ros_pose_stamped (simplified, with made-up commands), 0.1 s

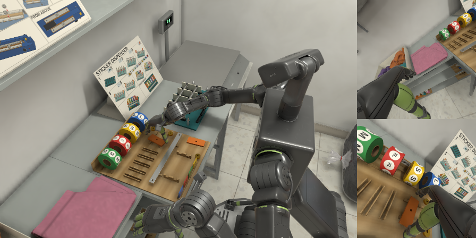R 529 -64 826, -1 1 -100, 96 -29 -1, 96, tips 15 -9 124, 24 103 125, 7 102 125, -10 40 66, -22 39 60. L 311 440 1019, -1 0 -100, -100 0 1, 96, tips 15 12 123, 21 -106 124, 4 -106 125, -13 -107 122, -28 -104 102. Base. Camera 147 783 1792, 23 -70 -68, -95 -31 0
right_pose: {position: {x: 0.5294, y: -0.0642, z: 0.8257}, orientation: {x: -0.803, y: -0.596, z: 0.000, w: 0.005}}
right_gripper: {position: 0.0960}
right_thumb: {thumb_x: 0.0148, thumb_y: -0.0087, thumb_z: 0.1240}
right_index: {index_x: 0.0241, index_y: 0.1028, index_z: 0.1253}
right_middle: {middle_x: 0.0065, middle_y: 0.1024, middle_z: 0.1252}
right_ring: {ring_x: -0.0101, ring_y: 0.0401, ring_z: 0.0660}
right_little: {little_x: -0.0217, little_y: 0.0388, little_z: 0.0600}
left_pose: {position: {x: 0.3109, y: 0.4397, z: 1.0192}, orientation: {x: 0.707, y: -0.707, z: -0.003, w: 0.005}}
left_gripper: {position: 0.0960}
left_thumb: {thumb_x: 0.0151, thumb_y: 0.0120, thumb_z: 0.1231}
left_index: {index_x: 0.0211, index_y: -0.1057, index_z: 0.1242}
left_middle: {middle_x: 0.0040, middle_y: -0.1062, middle_z: 0.1253}
left_ring: {ring_x: -0.0126, ring_y: -0.1069, ring_z: 0.1215}
left_little: {little_x: -0.0282, little_y: -0.1044, little_z: 0.1022}
base: {forward: 0.0000, left: 0.0000, turn_left: 0.000}

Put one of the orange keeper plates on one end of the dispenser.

right_pose: {position: {x: 0.5292, y: -0.0648, z: 0.8121}, orientation: {x: -0.803, y: -0.596, z: 0.002, w: 0.002}}
right_gripper: {position: 0.0955}
right_thumb: {thumb_x: 0.0149, thumb_y: -0.0085, thumb_z: 0.1241}
right_index: {index_x: 0.0240, index_y: 0.1028, index_z: 0.1255}
right_middle: {middle_x: 0.0065, middle_y: 0.1027, middle_z: 0.1252}
right_ring: {ring_x: -0.0101, ring_y: 0.0400, ring_z: 0.0659}
right_little: {little_x: -0.0212, little_y: 0.0388, little_z: 0.0595}
left_pose: {position: {x: 0.3111, y: 0.4397, z: 1.0192}, orientation: {x: 0.707, y: -0.707, z: -0.003, w: 0.004}}
base: {forward: -0.0002, left: 0.0001, turn_left: 0.000}
